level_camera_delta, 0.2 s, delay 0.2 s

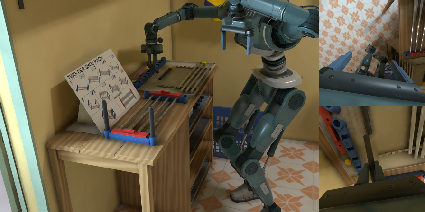R -74 666 1984, -3 100 -8, 93 0 -35, 17. L 284 431 1444, 1 100 0, -70 0 72, 110. Base. Camera 784, -2 42 91, 100 5 0

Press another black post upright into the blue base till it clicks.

R492487449468500512491 L500500500
